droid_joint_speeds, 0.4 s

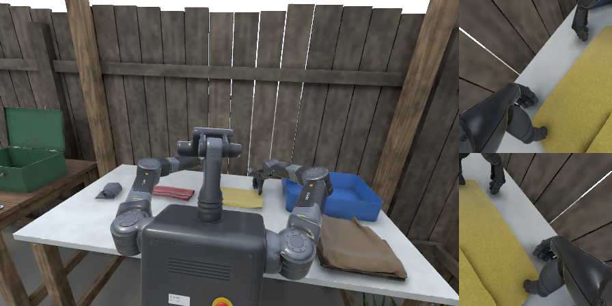R joints 117 25 -117 65 -81 41 -161, 722 -142 18, 0 0 -100, 93 37 0, 55, tips 15 12 124, 21 82 126, 4 82 125, -13 82 121, -27 84 110. L joints 110 22 -104 60 90 -48 18, 733 117 17, 0 0 -100, -93 38 0, 54, tips 15 -12 124, 21 -81 125, 4 -81 125, -12 -82 122, -27 -84 109. Torso joints 145. Base. Camera -367 -99 641, 93 11 -35, 13 -99 4

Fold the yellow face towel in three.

[-0.02, -0.01, 0.00, -0.02, 0.00, -0.01, -0.01, 0.43, 0.000, 0.000, 0.000, 0.000, 0.000, 0.000, 0.000, 0.000, 0.000, 0.000, 0.000, 0.000, 0.000, 0.000, 0.000, -0.02, -0.01, 0.00, -0.02, 0.00, 0.01, -0.01, 0.43, 0.000, 0.000, 0.000, 0.000, 0.000, 0.000, 0.000, 0.000, 0.000, 0.000, 0.000, 0.000, 0.000, 0.000, 0.000, -0.001, 0.000, 0.000, 0.000]
